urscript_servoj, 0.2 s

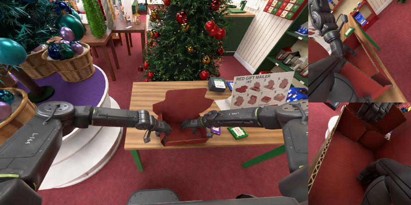R joints 78 48 -132 83 -20 18 83, 465 -235 14, 0 1 -100, 37 93 1, 52, tips 12 5 104, 18 69 105, 4 70 105, -11 73 102, -23 74 92. L joints 71 21 -108 97 63 -31 3, 414 -64 85, 5 -1 -100, -13 99 -2, 32, tips 14 -20 104, 17 -61 105, 4 -66 105, -10 -66 102, -23 -68 92. Torso joints 801. Base. Head -3 49. Camera 127 -2 689, 66 -3 -75, -5 -100 0
servoj([1.3655, 0.8425, -2.3015, 1.4488, -0.3439, 0.3077, 1.4553]) # right
rq_move(91) # right
set_thumb([0.012, 0.005, 0.104]) # right
set_index([0.018, 0.069, 0.105]) # right
set_middle([0.004, 0.070, 0.105]) # right
set_ring([-0.011, 0.073, 0.102]) # right
set_little([-0.023, 0.074, 0.092]) # right
servoj([1.2452, 0.3714, -1.8930, 1.6986, 1.0984, -0.5339, 0.0509]) # left
rq_move(155) # left
set_thumb([0.014, -0.020, 0.104]) # left
set_index([0.017, -0.061, 0.105]) # left
set_middle([0.004, -0.066, 0.105]) # left
set_ring([-0.010, -0.066, 0.102]) # left
set_little([-0.023, -0.068, 0.092]) # left
set_torso([0.801])
set_base([0.000, 0.000, 0.0000])
set_head([-0.0485, 0.8499])

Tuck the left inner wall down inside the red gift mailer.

servoj([1.3136, 0.8397, -2.2609, 1.4134, -0.3361, 0.3221, 1.4214]) # right
rq_move(93) # right
set_thumb([0.013, 0.007, 0.105]) # right
set_index([0.018, 0.071, 0.106]) # right
set_middle([0.004, 0.071, 0.105]) # right
set_ring([-0.011, 0.072, 0.102]) # right
set_little([-0.023, 0.073, 0.092]) # right
servoj([1.2485, 0.3300, -1.8757, 1.6478, 1.1407, -0.5078, 0.0208]) # left
rq_move(170) # left
set_thumb([0.013, -0.020, 0.104]) # left
set_index([0.017, -0.059, 0.104]) # left
set_middle([0.004, -0.061, 0.105]) # left
set_ring([-0.010, -0.058, 0.102]) # left
set_little([-0.023, -0.060, 0.092]) # left
set_torso([0.800])
set_base([0.000, 0.000, 0.0001])
